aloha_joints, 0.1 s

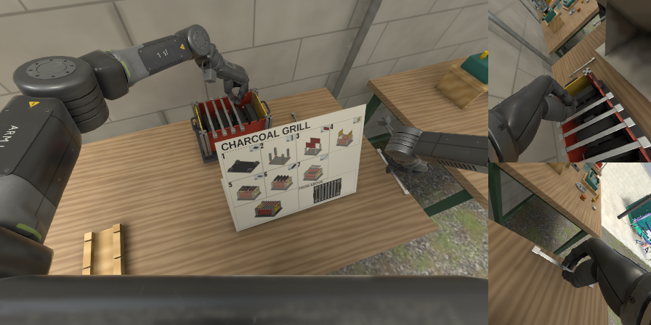R joints 80 62 -121 90 46 -69 128, 423 -500 831, 0 0 -100, 23 -97 0, 4, tips 15 34 124, 24 53 125, 7 53 126, -10 40 58, -21 40 52. L joints 83 14 -98 48 -60 51 130, 607 22 968, 0 0 -100, -31 95 0, 0, tips 14 -40 124, 23 -48 125, 6 -50 125, -10 -41 61, -22 -40 55. Torso joints 380. Base. Head 0 58. Camera 62 -3 1458, 53 0 -85, 0 -100 0
[1.457, 0.240, -1.708, 0.842, -1.054, 0.888, 2.272, 0.00, 0.014, -0.040, 0.124, 0.023, -0.048, 0.125, 0.006, -0.050, 0.125, -0.010, -0.041, 0.061, -0.022, -0.040, 0.055, 1.392, 1.085, -2.103, 1.575, 0.796, -1.201, 2.239, 0.04, 0.015, 0.034, 0.124, 0.024, 0.053, 0.125, 0.007, 0.053, 0.126, -0.010, 0.040, 0.058, -0.021, 0.040, 0.052, 0.380, 0.000, 0.000, 0.000, 0.001, 1.013]

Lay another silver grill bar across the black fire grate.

[1.459, 0.241, -1.708, 0.843, -1.054, 0.890, 2.273, 0.00, 0.014, -0.045, 0.122, 0.024, -0.050, 0.125, 0.006, -0.048, 0.124, -0.010, -0.041, 0.061, -0.021, -0.040, 0.055, 1.491, 1.051, -2.052, 1.555, 0.950, -1.377, 2.252, 0.00, 0.016, 0.044, 0.121, 0.023, 0.049, 0.124, 0.006, 0.049, 0.123, -0.010, 0.041, 0.057, -0.021, 0.041, 0.051, 0.379, 0.000, 0.000, 0.000, 0.001, 1.013]
